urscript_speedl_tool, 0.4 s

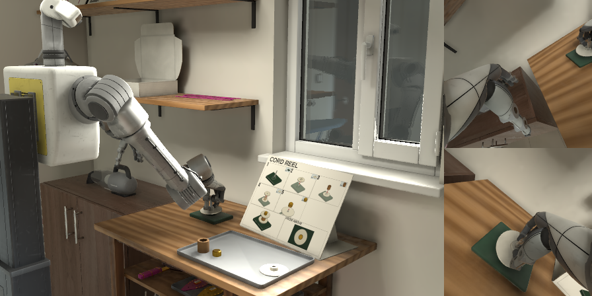R -44 633 1996, -4 100 4, 59 -1 81, 9, tips 17 32 122, 18 69 123, 7 47 73, -11 45 65. L -391 457 2089, 0 100 0, -61 0 -79, 104, tips 9 10 133, 25 -112 135, 6 -113 135, -11 -113 131. Base. Camera 673, 0 19 98, 100 1 0

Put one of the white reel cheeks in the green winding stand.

speedl(in_tool([0.000, 0.002, 0.008, 0.00, 0.00, 0.00]), a=5) # right
rq_move(230) # right
set_thumb([0.000, -0.008, -0.001]) # right
set_index([-0.002, 0.009, 0.001]) # right
set_middle([0.000, 0.000, 0.002]) # right
set_ring([0.000, -0.001, 0.004]) # right
speedl(in_tool([0.000, 0.000, 0.000, 0.00, 0.00, 0.00]), a=5) # left
rq_move(0) # left
set_thumb([0.000, 0.000, 0.000]) # left
set_index([0.000, 0.000, 0.000]) # left
set_middle([0.000, 0.000, 0.000]) # left
set_ring([0.000, 0.000, 0.000]) # left
set_base([0.000, 0.000, 0.000])
